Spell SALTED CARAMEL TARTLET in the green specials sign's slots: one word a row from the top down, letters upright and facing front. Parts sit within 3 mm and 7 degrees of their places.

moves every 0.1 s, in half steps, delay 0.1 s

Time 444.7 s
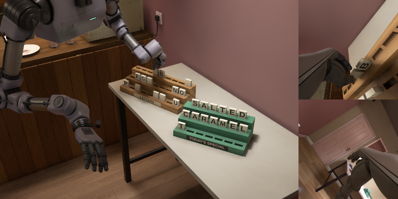C530 R446682454502579439561451438096t515488623i526605624m505606625r484606622l460602603e351654527 L499698674465587535436505423017t515469625i522437626m505438626r489460566l473462559e441628687

hold
L500502500
L502512501
L502522501
L501526498
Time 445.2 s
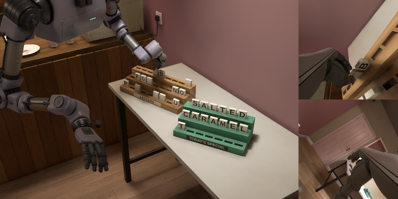C530 R446682454502579439561451438096t515488623i526605624m505606625r484606622l460602603e351654527 L499700674465587535436505423017t515469625i522437626m505438626r489460566l473462559e440630686

L499524497
L498514499
hold
hold
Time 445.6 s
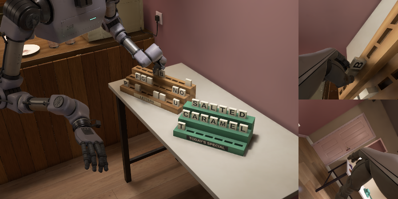C530 R445682454502579439561451438096t515488623i526605624m505606625r484606622l460602603e351654527 L499703674465587535436505423017t515469625i522437626m505438626r489460566l473462559e438632683

hold
Lt500498500i500503500m500502500
Lt500494500i499506500m500506500
Li499506500
Lt500495500i499507500m500506500
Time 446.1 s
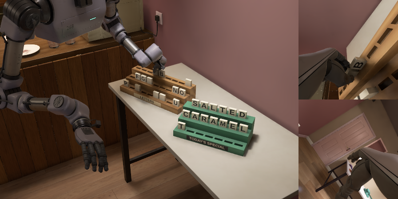C530 R446682454502579439561451438096t515488623i526605624m505606625r484606622l460602603e351654527 L499703674465587535436505423010t515466625i521441626m505441626r489460566l473462559e438632683

Lt500497499i500503499m500502499
Lt501492497i500504498m500503498r500500499l500500499
Lt501487495i500505497m500504497r500500497l500500497
Lt501488496
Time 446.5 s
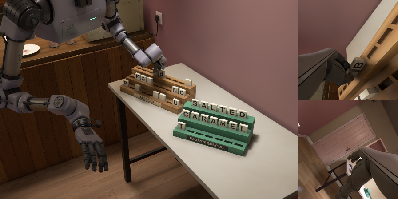C530 R445682454502579439561451438096t515488623i526605624m505606625r484606622l460602603e351654527 L499703674465587535436505423008t515466625i521443626m505442626r489460565l473462559e438632683

Lm500505498r500500497l500500498
L500490500t501490497r500500497l500500498
L500476500l500500498
L502458501r500500497l500500498
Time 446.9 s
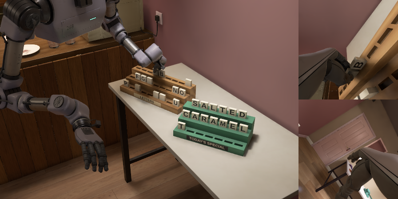C530 R445682454502579439561451438096t515488623i526605624m505606625r484606622l460602603e351654527 L499702674465587535436505423007t515465624i521442625m505442625r489459561l473462556e439631685

L503446499
L503440493497506501500r500499497l500499498
L504442485495512502500
L508456466488524502500
